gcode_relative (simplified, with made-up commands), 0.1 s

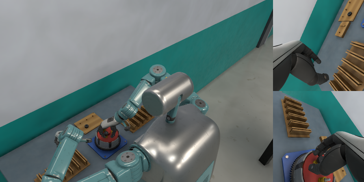R 396 65 125, 0 0 -100, 76 65 0, 29, tips 15 24 125, 22 64 124, 7 72 126. L 429 333 203, 7 26 -96, -97 25 -1, 21, tips 15 -22 125, 15 -72 126, 6 -43 74. Base. Camera -261 653 1142, 50 -61 -62, -72 -69 9

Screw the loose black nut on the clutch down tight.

T1 G91 G1 X2.0 Y-7.6 Z0.2 A0.0 B0.0 C0.0 S29.6
T1 M100 (index) 0.1 1.4 0.2
